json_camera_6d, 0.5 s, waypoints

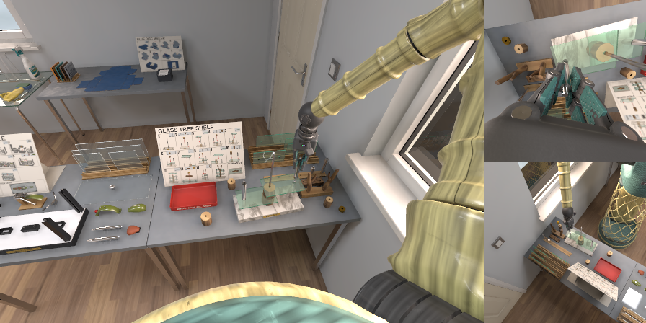R 232 6 902, 0 71 71, -95 -21 21, 13. Base. Head -23 45. Camera 893, 0 -71 -70
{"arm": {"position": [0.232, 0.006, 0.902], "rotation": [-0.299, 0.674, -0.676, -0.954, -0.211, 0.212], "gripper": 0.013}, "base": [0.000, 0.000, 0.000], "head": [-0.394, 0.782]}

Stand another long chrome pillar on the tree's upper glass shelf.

{"arm": {"position": [0.231, 0.026, 0.922], "rotation": [-0.298, 0.675, -0.675, -0.955, -0.212, 0.210], "gripper": 0.000}, "base": [0.000, 0.000, 0.000], "head": [-0.392, 0.782]}
